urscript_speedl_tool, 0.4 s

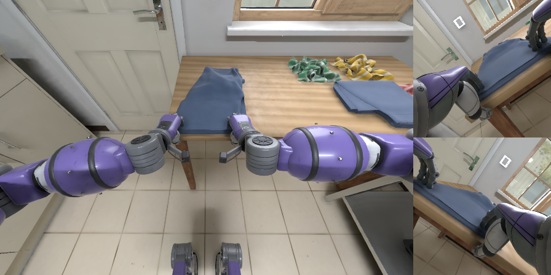R 94 410 316, -2 92 39, -7 -39 92, 52, tips 15 13 124, 21 80 125, 4 81 125, -13 81 121. L -103 410 317, 4 93 38, -7 38 -92, 52, tips 15 -14 124, 21 -81 125, 4 -81 125, -13 -81 121. Base. Head 0 54. Camera 1214, 0 81 58, 100 0 0

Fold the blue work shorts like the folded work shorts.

speedl(in_tool([0.001, -0.009, -0.005, -0.07, -0.01, 0.00]), a=5) # right
rq_move(136) # right
set_thumb([0.000, 0.010, 0.000]) # right
set_index([0.000, -0.007, 0.000]) # right
set_middle([0.000, -0.002, 0.001]) # right
set_ring([0.000, -0.009, 0.000]) # right
speedl(in_tool([0.003, 0.008, -0.004, 0.10, 0.01, -0.01]), a=5) # left
rq_move(136) # left
set_thumb([0.000, -0.011, 0.000]) # left
set_index([-0.001, 0.003, 0.000]) # left
set_middle([0.000, 0.003, 0.000]) # left
set_ring([0.000, 0.010, 0.002]) # left
set_base([0.000, 0.000, 0.000])
set_head([0.00, 0.00])
